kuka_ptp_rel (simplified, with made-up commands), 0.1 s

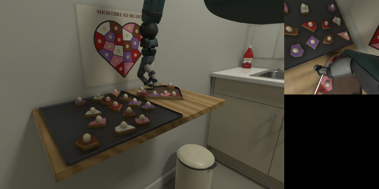R joints 15 58 101 21 -36, 475 -121 59, -57 -21 -80, 75 28 -60, 0, tips 58 27 118, 20 43 118, 5 40 64. Torso joints 841. Base. Camera 26 406 234, 68 -68 -30, -71 -71 -1

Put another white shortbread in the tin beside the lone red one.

PTP_REL {A1 -2.99, A2 -0.14, A3 0.37, A4 -0.50, A5 1.83}
